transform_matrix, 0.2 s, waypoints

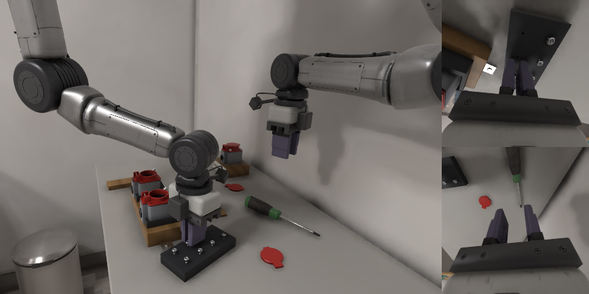R 260 -222 184, 0 0 -100, 94 -34 0, 30. L 78 -80 39, 0 0 -100, -39 -92 0, 8. Base. Camera -353 -271 372, 91 30 -30, 33 -94 4
right matrix: 0.342 0.940 0.000 0.260 0.940 -0.342 -0.002 -0.222 -0.002 0.001 -1.000 0.184; gripper: 0.030
left matrix: 0.919 -0.394 0.001 0.078 -0.394 -0.919 -0.001 -0.080 0.001 0.001 -1.000 0.039; gripper: 0.008
base: 0.000 0.000 0.000

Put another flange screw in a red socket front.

right matrix: 0.342 0.940 0.000 0.261 0.940 -0.342 -0.002 -0.222 -0.002 0.001 -1.000 0.184
left matrix: 0.919 -0.394 0.001 0.078 -0.394 -0.919 -0.002 -0.080 0.002 0.001 -1.000 0.043; gripper: 0.000
